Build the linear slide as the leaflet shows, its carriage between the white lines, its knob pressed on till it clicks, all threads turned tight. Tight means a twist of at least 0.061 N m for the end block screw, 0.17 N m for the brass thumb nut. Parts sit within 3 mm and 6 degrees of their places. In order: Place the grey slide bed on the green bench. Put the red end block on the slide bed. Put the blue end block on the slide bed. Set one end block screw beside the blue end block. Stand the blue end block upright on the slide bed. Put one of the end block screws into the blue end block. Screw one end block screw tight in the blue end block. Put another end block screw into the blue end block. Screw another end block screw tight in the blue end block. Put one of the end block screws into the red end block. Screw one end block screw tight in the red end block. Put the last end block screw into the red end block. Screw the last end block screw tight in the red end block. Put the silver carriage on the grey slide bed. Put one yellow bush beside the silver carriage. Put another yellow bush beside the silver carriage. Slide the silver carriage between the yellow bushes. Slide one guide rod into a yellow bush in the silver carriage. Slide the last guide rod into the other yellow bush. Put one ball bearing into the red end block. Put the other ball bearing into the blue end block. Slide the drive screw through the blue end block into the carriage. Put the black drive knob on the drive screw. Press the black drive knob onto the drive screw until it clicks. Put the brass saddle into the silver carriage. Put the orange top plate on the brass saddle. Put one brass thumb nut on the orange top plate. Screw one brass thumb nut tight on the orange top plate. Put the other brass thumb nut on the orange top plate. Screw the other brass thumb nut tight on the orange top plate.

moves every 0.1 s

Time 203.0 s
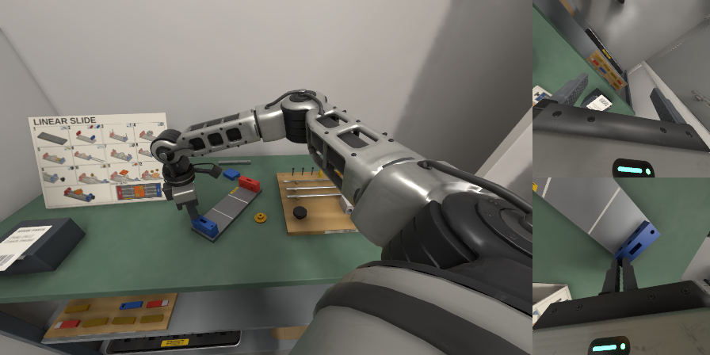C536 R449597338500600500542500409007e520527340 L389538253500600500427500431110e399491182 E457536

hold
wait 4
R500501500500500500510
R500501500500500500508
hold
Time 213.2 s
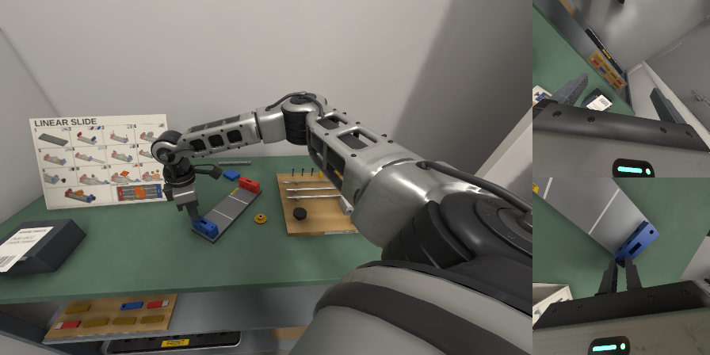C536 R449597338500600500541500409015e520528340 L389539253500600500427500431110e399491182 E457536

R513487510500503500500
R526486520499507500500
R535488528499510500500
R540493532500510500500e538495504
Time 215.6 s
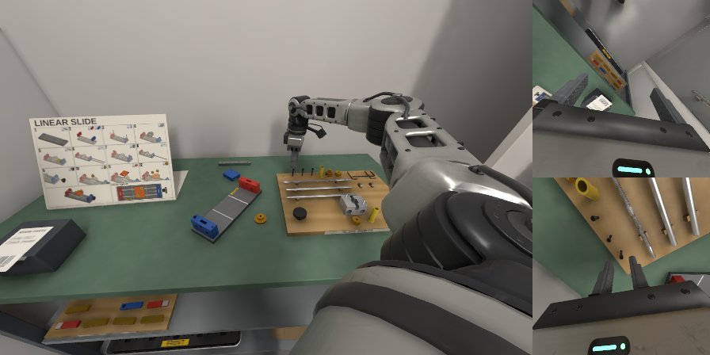C536 R528593401500600500472500404028e564529340 L389539253500600500427500431110e399491182 E457536

R500518499
R500518499
R500513500
R500507500
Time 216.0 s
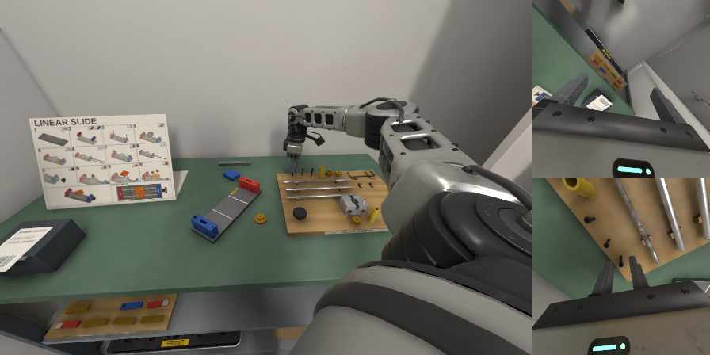C536 R528600401500600500472500404028e563531340 L389539253500600500427500431110e399491182 E457536

R500502500
hold
R500500500501500500472
hold
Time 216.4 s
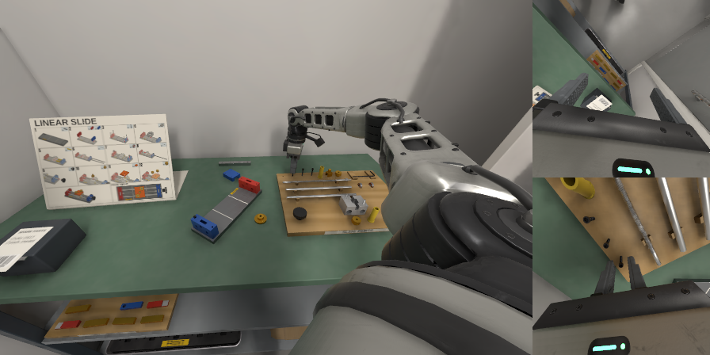C536 R528600401500600500472500404009e564532340 L389539253500600500427500431110e399491182 E457536

hold
hold
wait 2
R500494500
R500487500500499500500
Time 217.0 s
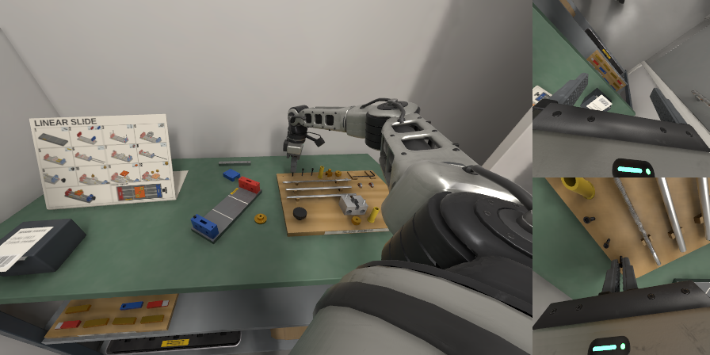C536 R528599401500600501472501404007e564531340 L389539253500600500427500431110e399491182 E457536

R498479498499497500500
R494474493499493500500
R484474482500488500500
R474477471500484500500
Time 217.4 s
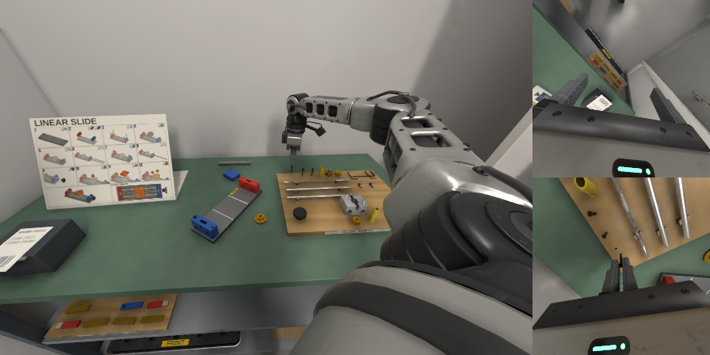C536 R525589397500600500483500402007e566528339 L389539253500600500427500431110e399491182 E457536

R468483464500482500500
R466489462499481500500
R465492461499481500500
R465495461499481500500e495493501
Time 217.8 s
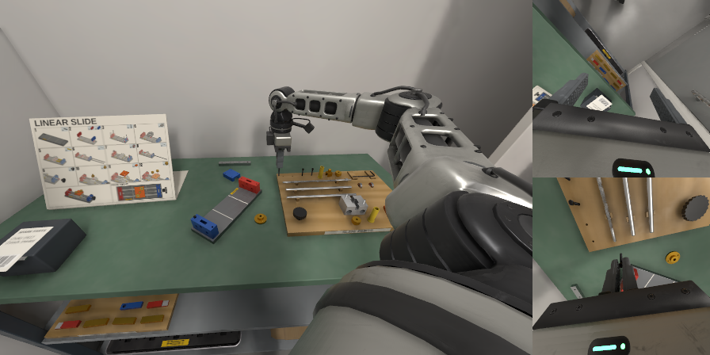C536 R511583381500600500511500401007e568527338 L389539253500600500427500431110e399491182 E457536

R465497461500481500500
R465497461500481500500
R465498461499481501500
R466499461499481501500
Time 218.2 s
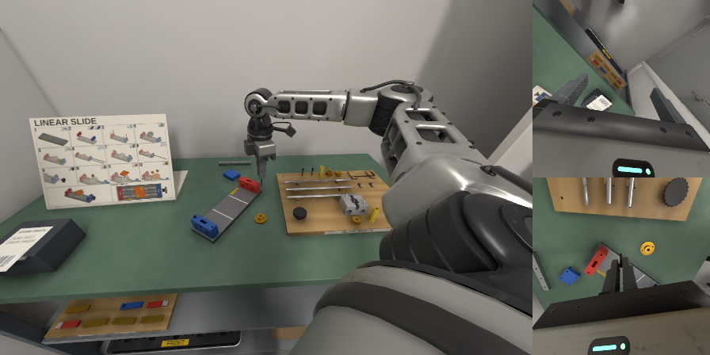C536 R495581364500600501539501408007e563524339 L389539253500600500427500431110e399491182 E457536

R465500461499481500500
R465501461499481500500
R465501461500481500500
R466501461500481500500e469493504
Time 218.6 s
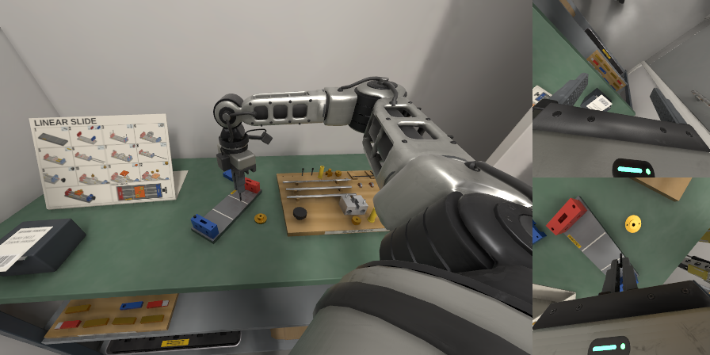C536 R480582347500600500564500423007e552523342 L389539253500600500427500431110e399491182 E457536

R466502461500482500500e466494503
R466504462500482501500e464496501
R468507465499483501500e464497499
R473507471499485500500e468499498
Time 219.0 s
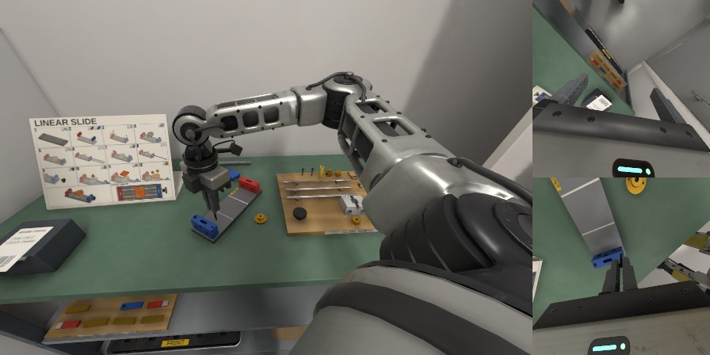C536 R465584330500600500582500443007e536520342 L389539253500600500427500431110e399491182 E457536

R485505483500491500500e482502499
R496502494
hold
hold
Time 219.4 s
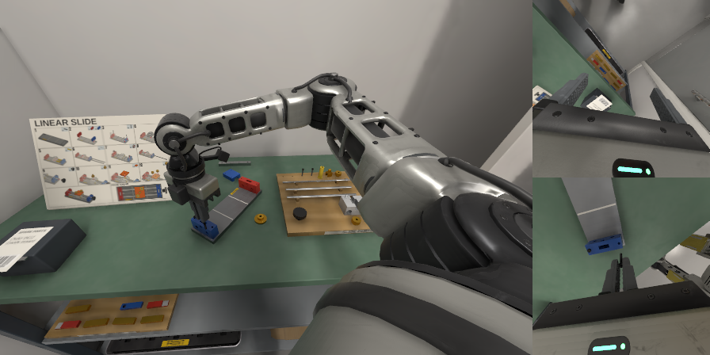C536 R462585326500600500587500450007e531521342 L389539253500600500427500431110e399491182 E457536

hold
R501500503
R502500505
R503501505500500499500
